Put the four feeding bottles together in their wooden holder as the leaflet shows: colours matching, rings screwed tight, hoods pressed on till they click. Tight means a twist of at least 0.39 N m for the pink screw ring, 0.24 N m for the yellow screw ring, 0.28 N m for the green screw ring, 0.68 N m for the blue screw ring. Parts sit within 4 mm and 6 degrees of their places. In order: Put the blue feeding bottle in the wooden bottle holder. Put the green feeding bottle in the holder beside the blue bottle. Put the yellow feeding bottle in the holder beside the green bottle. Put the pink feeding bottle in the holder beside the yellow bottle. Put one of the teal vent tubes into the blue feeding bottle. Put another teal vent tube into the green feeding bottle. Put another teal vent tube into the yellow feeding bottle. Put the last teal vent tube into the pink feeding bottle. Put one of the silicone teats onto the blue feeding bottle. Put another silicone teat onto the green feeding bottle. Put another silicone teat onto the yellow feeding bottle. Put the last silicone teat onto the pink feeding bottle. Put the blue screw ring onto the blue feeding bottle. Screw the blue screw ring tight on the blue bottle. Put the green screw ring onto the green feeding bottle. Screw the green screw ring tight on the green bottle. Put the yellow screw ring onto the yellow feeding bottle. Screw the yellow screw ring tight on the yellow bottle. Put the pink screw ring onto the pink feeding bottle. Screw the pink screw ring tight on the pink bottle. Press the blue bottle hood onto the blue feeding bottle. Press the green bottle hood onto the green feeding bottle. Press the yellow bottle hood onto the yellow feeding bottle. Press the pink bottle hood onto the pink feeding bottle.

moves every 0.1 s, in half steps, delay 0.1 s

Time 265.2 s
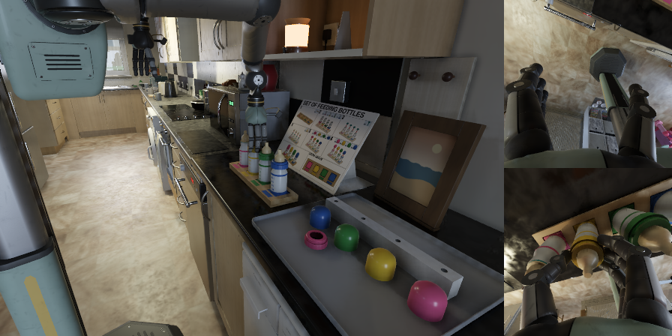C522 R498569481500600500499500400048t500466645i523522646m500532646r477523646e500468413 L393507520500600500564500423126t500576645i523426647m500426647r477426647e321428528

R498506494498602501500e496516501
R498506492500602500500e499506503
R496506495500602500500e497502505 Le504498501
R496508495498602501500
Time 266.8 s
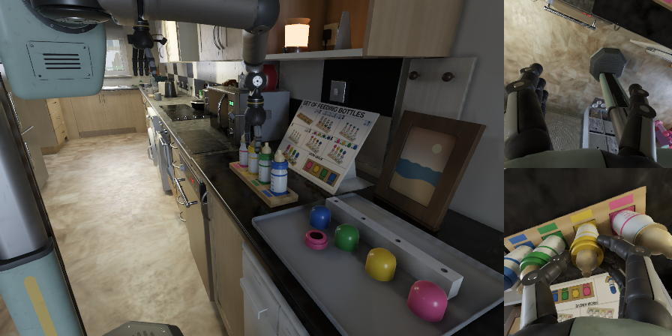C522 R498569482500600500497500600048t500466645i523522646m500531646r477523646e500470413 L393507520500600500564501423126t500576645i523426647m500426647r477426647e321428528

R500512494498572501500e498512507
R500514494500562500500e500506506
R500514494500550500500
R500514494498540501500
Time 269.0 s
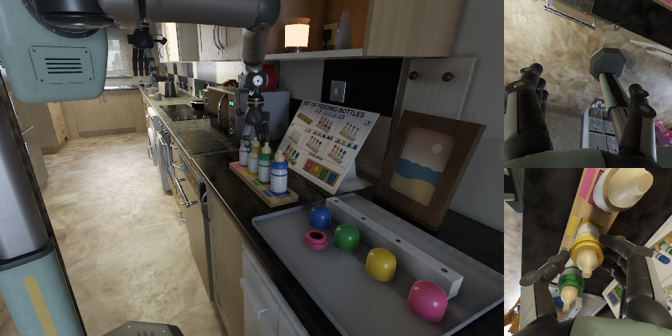C522 R499569482500600500559500581059t500460645i523528647m500537646r477530647e500469413 L393507520500600500564500423126t500576645i523426647m500426647r477426647e321429528

Ri500513500m500503500r500510500
R499494496t500500501i500505500m500499500r500503500
R497472497t500502500
R499448498
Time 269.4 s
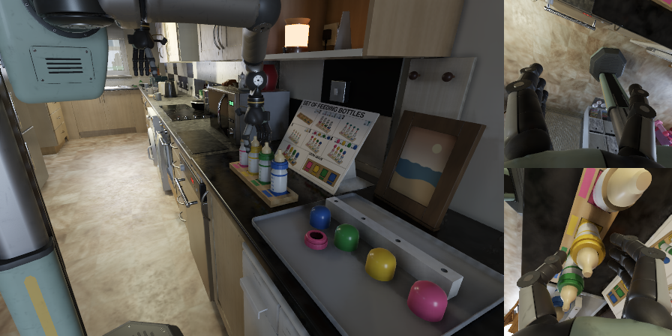C522 R498567482500600500559500581065t500458645i523540646m500540646r477540646e500468413 L393507520499600500564500423126t500576645i523426647m500426647r477426647e321429528

R499438498t500502500i500499500e496454501
R500442494e496446499
R509456474e508460479
R520472445e523474453
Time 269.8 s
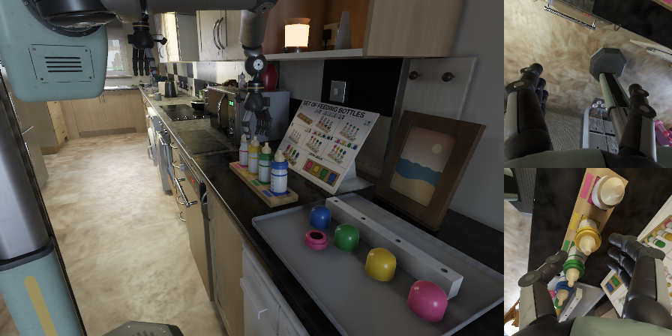C522 R499555480500600500559500581063t500459645i523540646m500540646r477539646e501458410 L393507520500600500564500423126t500576645i523426647m500426647r477426647e321429528

R531480419501496502500
R540482401501490502500
R541486392500482500500
R539490393500474500500
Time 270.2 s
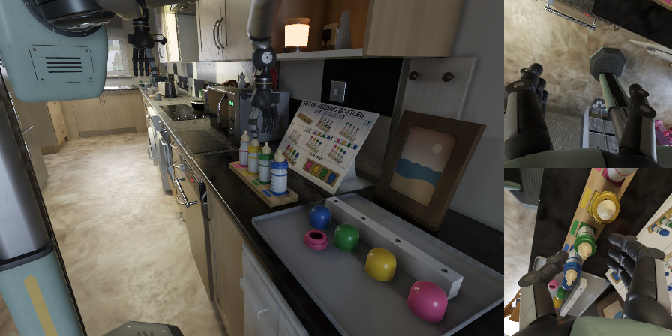C522 R507551460500600501552499585063t500459645i523539646m500540646r477539646e509454390 L393507520499600500564500423126t500576645i523426647m500426647r477426647e321429528

R538494395498468501500e517486410
R537496398498466501500e511484410
R536498402500464500500
R538502402500462500500
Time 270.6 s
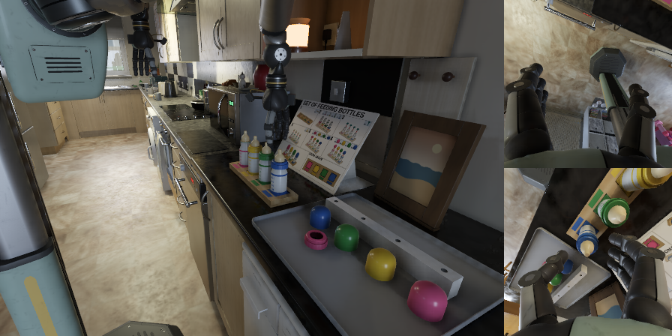C522 R515551438500600501529500596063t500459645i523539646m500540646r477539646e511452369 L393507520500600500564500423126t500576645i523426647m500426647r477426647e321429528

R536508402498464501500
R535510405498464501500
R533514407500462500500
R533520407499462498500
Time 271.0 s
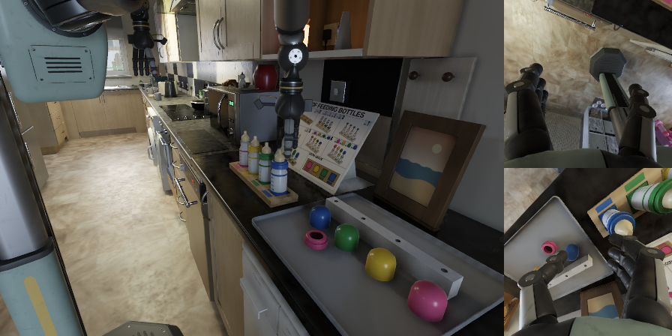C522 R523553418499600500501500600063t500459645i523539646m500540646r477539646e510454350 L393507520499600500564500423126t500576645i523426647m500426647r477426647e321429528

R533526406499464498500
R535534405500464500500
R534546409500464500500
R531558412499466498500
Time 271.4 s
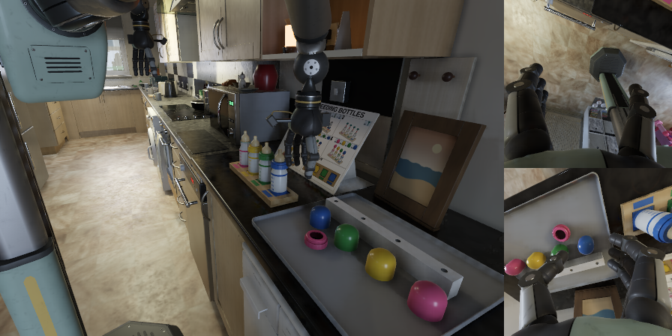C522 R530561398499600500474499596063t500459645i523539646m500540646r477539646e506460334 L393507520500600500564501423126t500576645i523426647m500426647r477426647e321429528

R527570422499472498500e488544462
R522580436500478500500e492554475
R514582453497486499500e497548490 Le503500501
R508576472499494498500e502538506
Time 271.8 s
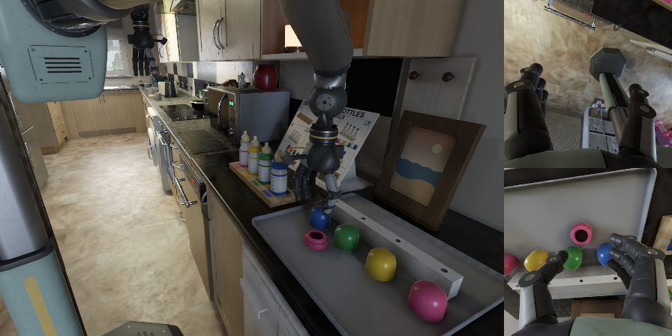C522 R536578384499600500458500591063t500459645i523539646m500540646r477539646e504470328 L393507520499600500564501423126t500576645i523426647m500426647r477426647e321429528

R502560487e502530508
R500540494e506518513
R497516499e502506506
hold
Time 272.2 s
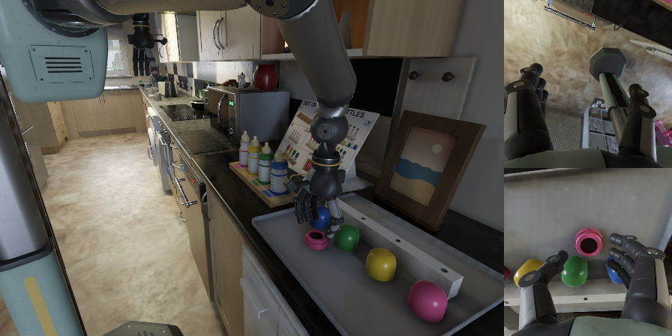C522 R536588382499600500457500590063t500459645i523539646m500540646r477539646e505474329 L393507520499600500564501423126t500576645i523426647m500426647r477426647e321429528

hold
R498498501
hold
hold
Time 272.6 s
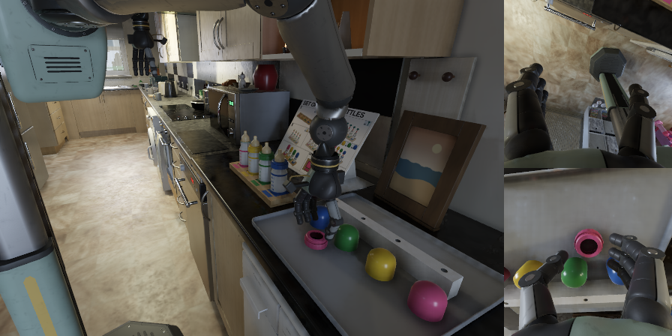C522 R536588382500600500457500590063t500459645i523539646m500540646r477539646e505474329 L393507520499600500564501423126t500576645i523426647m500426647r477426647e321429528

hold
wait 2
R496498501
hold
hold
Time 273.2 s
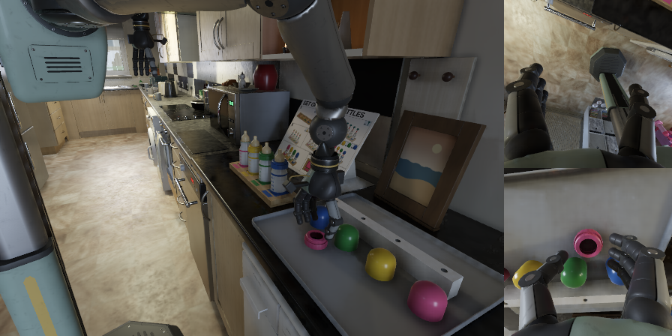C522 R536588383499600500457500590063t500459645i523539646m500540646r477539646e505474329 L393507520499600500564501423126t500576645i523426647m500426647r477426647e321429528

hold
R497518499499500498500
R496536499
R496536499
R500528500
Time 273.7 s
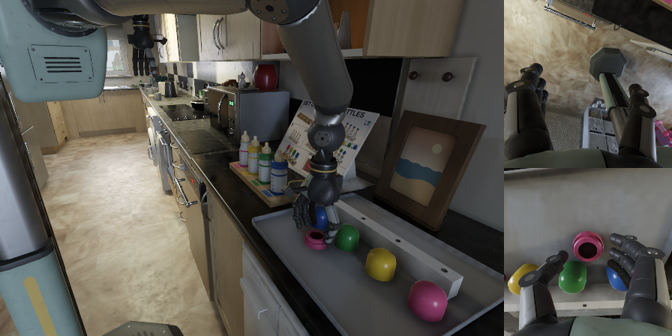C522 R536593383500600500457500590063t500459645i523539646m500540646r477539646e506476332 L393507520499600500564501423126t500576645i523426647m500426647r477426647e321429528

R500516500
hold
hold
hold
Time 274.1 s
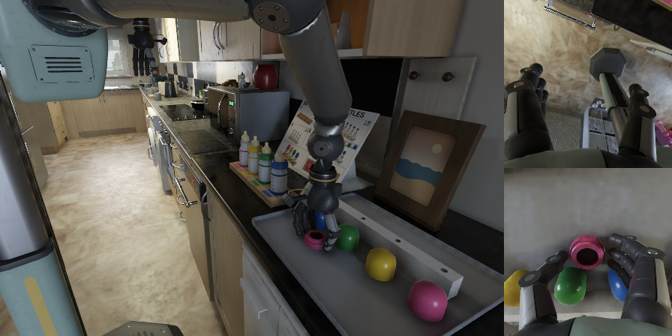C522 R536596383500600500457500590063t500459645i523539646m500540646r477539646e506477333 L393507520499600500564501423126t500576645i523426647m500426647r477426647e321429528

R497498499
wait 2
Rt500503500i500497500m500497500r500497500
Rt500505500i500495500m500495500r500495500
Ri500495500r500495500
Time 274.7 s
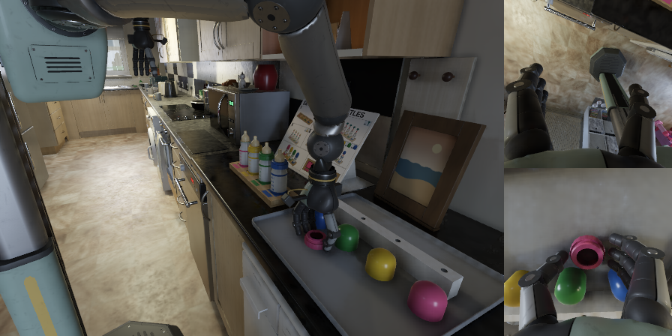C522 R536596383500600500457500590061t500460645i523538646m500538646r477538647e506477333 L393507520499600500564501423126t500576645i523426647m500426647r477426647e321429528

Rt500505500i500495500m500495500r500495500
Rt500505500i500495500m500495500r500495500
Rt500501500i500495500m500500501r500495500
Rt500499500i500495500m500501500r500495500
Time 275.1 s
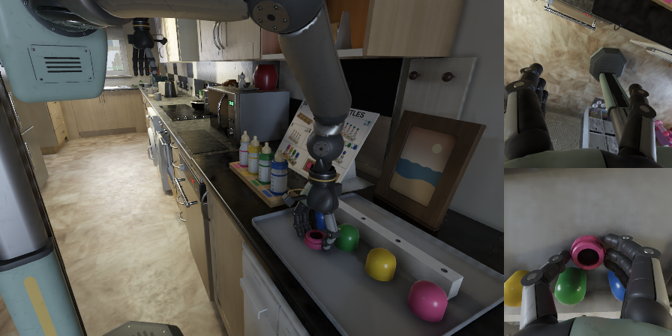C522 R536596383500600500457500590053t500464645i523532647m500535646r477532647e506477332 L393507520499600500564501423126t500576645i523426647m500426647r477426647e321429528

Rt500499500i500495500r500495500
Ri500495500r500495500
Ri500495500r500495500
R497494499i500495500r500495500
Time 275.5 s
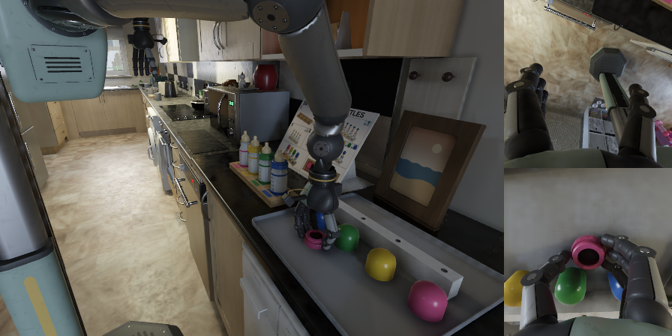C522 R536596383500600500457500590055t500463645i523527647m500536646r477527647e506477332 L393507520499600500564501423126t500576645i523426647m500426647r477426647e321429528

R497474499i500495500r500499500
R497448503i500495500r500501500
R490424516500498500500t500505499i500498499m500498500r500497499
R484408530500492500500t500516497i500494498m500492499r500491498
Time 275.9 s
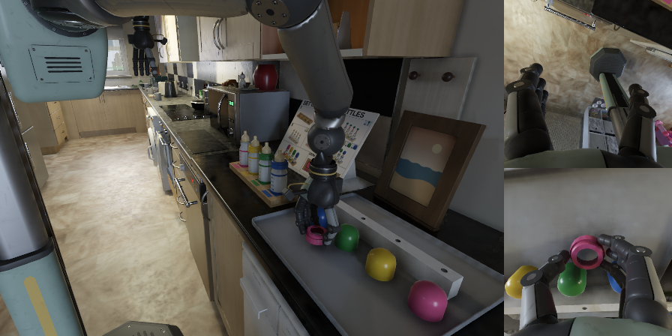C522 R536589383500600500457500590056t500462645i523523647m500536646r477526647e505474329 L393507520499600500564501423126t500576645i523426647m500426647r477426647e321429528

R479406547500468500500t500526493i500489496m500487498r500486496e506466513 Le506498500
R473412561499442503500t500528492i500486496m500487498r500486496
R472426570499426503500t500527491i500485495m500486497r500484495
R469436575501418502500i500485496r500483495
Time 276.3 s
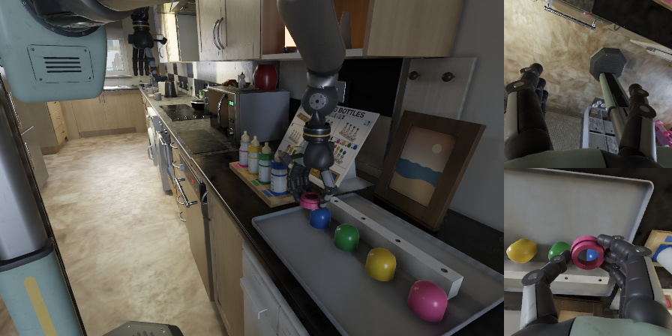C522 R531569394500600500431500573049t500466644i523522646m500533646r477524646e506467333 L393507520499600500564501423126t500576645i523426647m500426647r477426647e321429528

R467446574500414500500t500526492
R468454571500410500500e517470560
R469462569500410500500e515468567
R469468569501412502500e513470565
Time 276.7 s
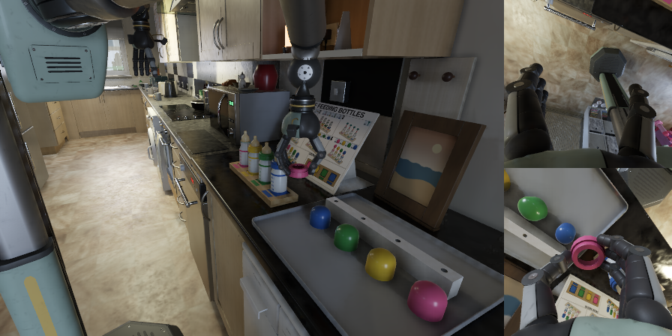C522 R525558410501600500401501515049t500467644i523522646m500533646r477524646e510461344 L393507520499600500564501423126t500576645i523426647m500426647r477426647e321429528

R469470569501412502500
R473472565500414500500
R472476564500410500500
R472480564503410501500
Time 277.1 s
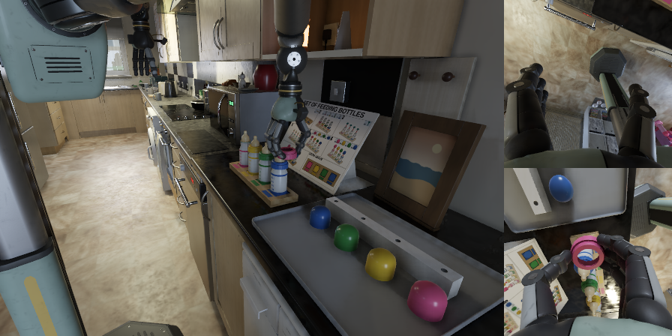C522 R519553425500600499413500450049t500467644i523522646m500533646r477524646e512456358 L393507520499600500564501423126t500576645i523426647m500426647r477426647e321429528

R472480564503412501500
R470482564502412499500e495472569
R470484564502412499500
R472484564500412500500
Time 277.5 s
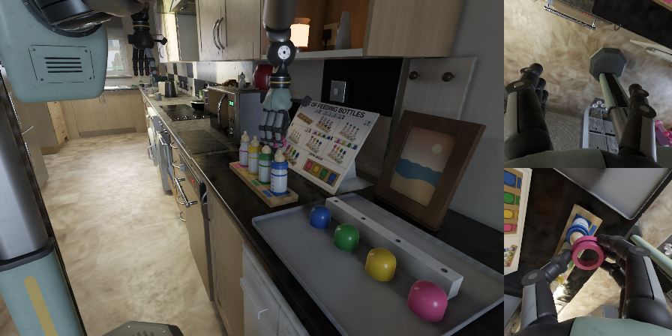C522 R513549439500600500464500407049t500467644i523522646m500533646r477524646e511450372 L393507520499600500564501423126t500576645i523426647m500426647r477426647e321429528

R473486565500412500500
R469486569502410499500
R469488569502412499500
R469490573502410499500
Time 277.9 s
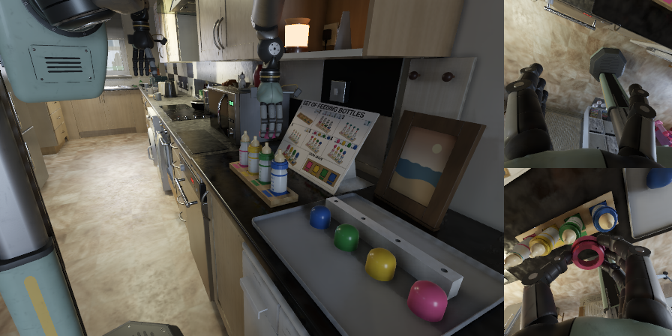C522 R507546454500600500530500405049t500467644i523522646m500533646r477524646e508447387 L393507520499600500564501423126t500576645i523426647m500426647r477426647e321429528

R466492576500412500500e466482584
R463494581502412499500e459484589
R463496587502412499500e452488591
R462500590502416499500
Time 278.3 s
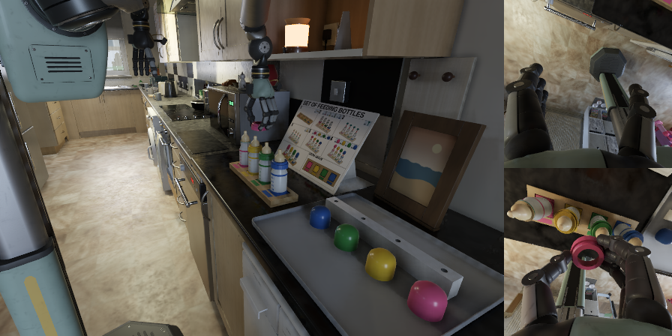C522 R500545472501600499583499444049t500467644i523522646m500533646r477524646e499443406 L393507520499600500564501423126t500576645i523426647m500426647r477426647e321429528

R459502595502430499500
R460508591502450499500
R463516581502472499500
R472522564500492500500
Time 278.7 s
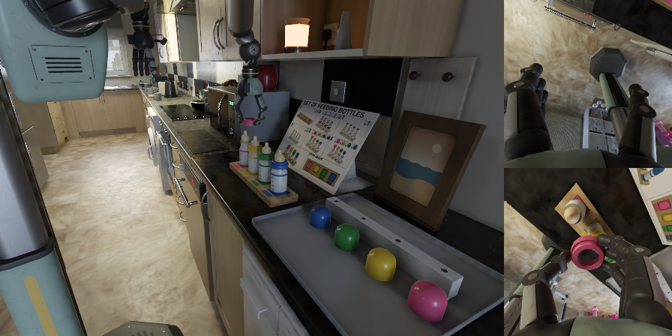C522 R492547493501600500599499488049t500467644i523522646m500533646r477524646e487446425 L393507520499600500564501423126t500576645i523426647m500426647r477426647e321429528

R481526540
R492524520502500499500
R497514505
hold
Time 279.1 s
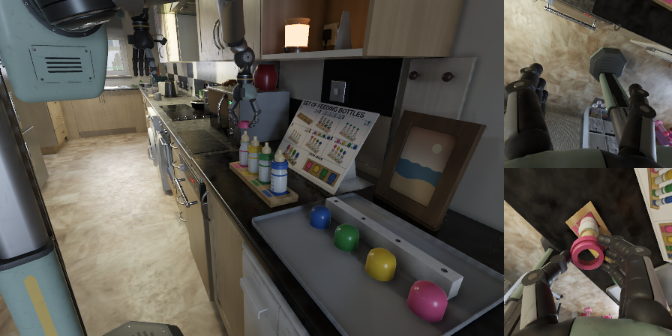C522 R488552502500600499599500489049t500467644i523522646m500533646r477524646e482451431 L393507520499600500564500423126t500576645i523426647m500426647r477426647e321429528

hold
hold
hold
hold
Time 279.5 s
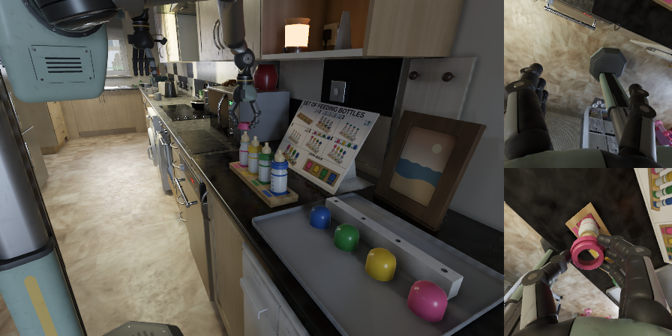C522 R488552502500600500599499489049t500467644i523522646m500533646r477524646e482451431 L393507520499600500564501423126t500576645i523426647m500426647r477426647e321429528

R499498496
R500498494
hold
R500498494
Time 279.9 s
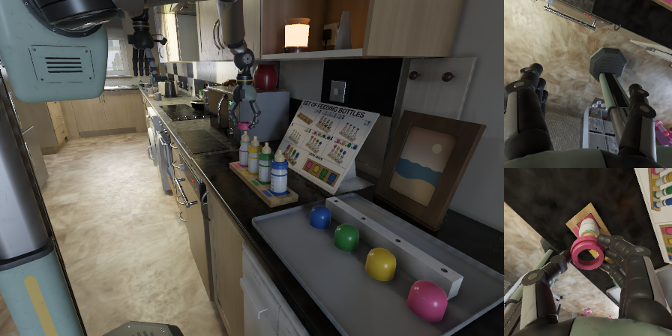C522 R488552501501600500599499489049t500467644i523522646m500533646r477524646e482451431 L393507520500600500564500423126t500576645i523426647m500426647r477426647e321429528

hold
hold
hold
R501512497
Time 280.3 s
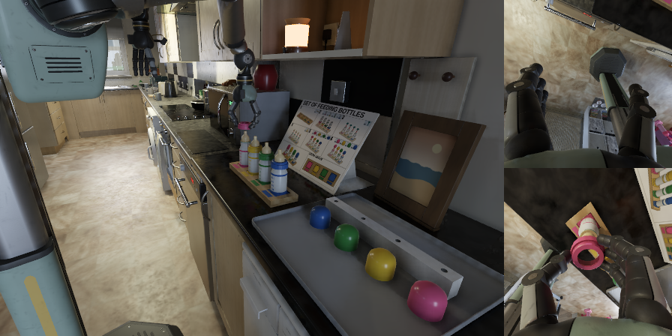C522 R488552501501600500599499489049t500467644i523522646m500533646r477524646e482451431 L393507520499600500564501423126t500576645i523426647m500426647r477426647e321429528

R501528497
R501538497501500502500
R501538497
R501534496
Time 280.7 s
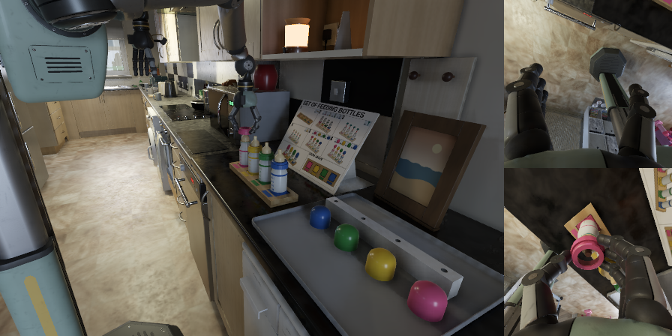C522 R489560502500600500599500489049t500467644i523522646m500533646r477524646e482456432 L393507520499600500564500423126t500576645i523426647m500426647r477426647e321429528

R499524496
hold
hold
R499498496
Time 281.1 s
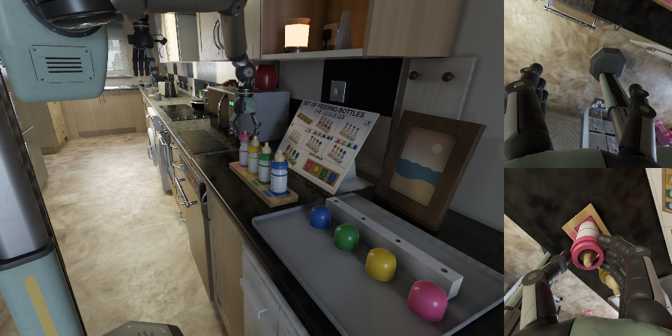C522 R489563502500600500599500489049t500467644i523522646m500533646r477524646e482458433 L393507520499600500564501423126t500576645i523426647m500426647r477426647e321429528

hold
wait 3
R500500494
R500502494
R500504494
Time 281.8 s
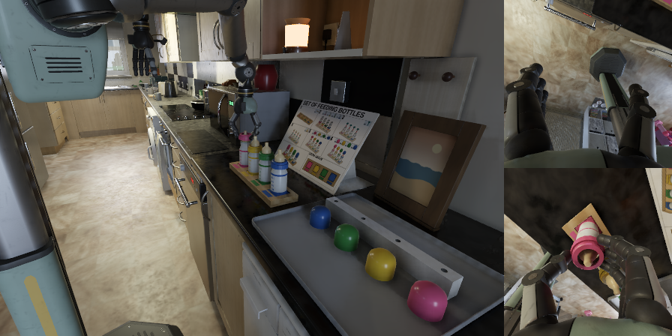C522 R489564501500600500599500489049t500467644i523522646m500533646r477524646e482458433 L393507520499600500564500423126t500576645i523426647m500426647r477426647e321429528

R501508496
R499510496499500498500
R499510496
R499510496
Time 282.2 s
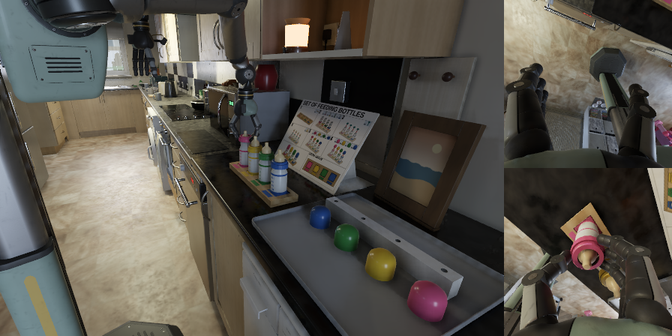C522 R489566501500600500599500489049t500467644i523522646m500533646r477524646e482460433 L393507520499600500564501423126t500576645i523426647m500426647r477426647e321429528

R501510496
R501508496
R501508496
hold
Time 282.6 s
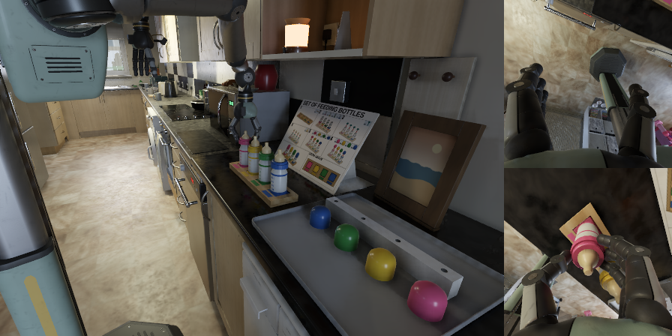C522 R489568501501600500599499489049t500467644i523522646m500533646r477524646e481461434 L393507520499600500564500423126t500576645i523426647m500426647r477426647e321429528

hold
hold
hold
R498504494501524502500
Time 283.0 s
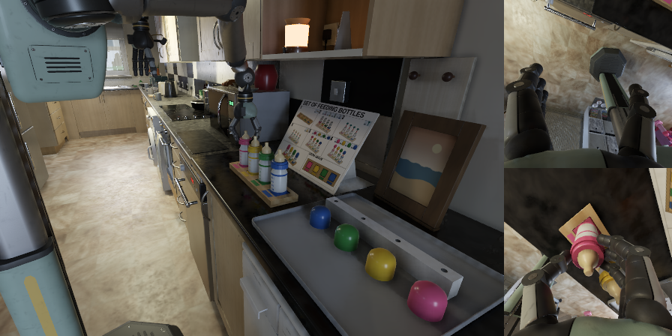C522 R489568502501600500599499489049t500466644i523522646m500533646r477524646e481461434 L393507520500600500564500423126t500576645i523426647m500426647r477426647e321429528

R498504494501560502500
R499504492501584502500
R499504492501590502500
R498504492499592503500
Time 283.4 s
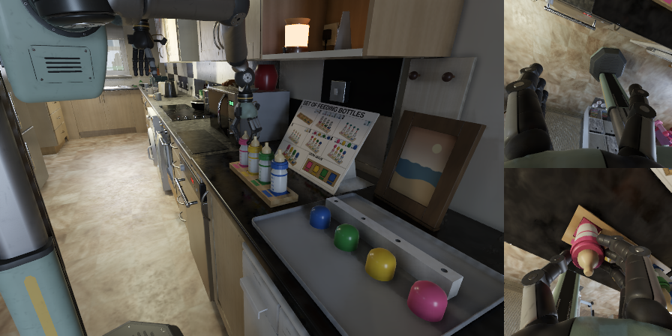C522 R489568501501600500580499439049t500466644i523522646m500533646r477524646e483465432 L393507520499600500564501423126t500576645i523426647m500426647r477426647e321429528

R498504492499592503500
R498502492501592502500
R496502493501592502500
R496504493500590500500
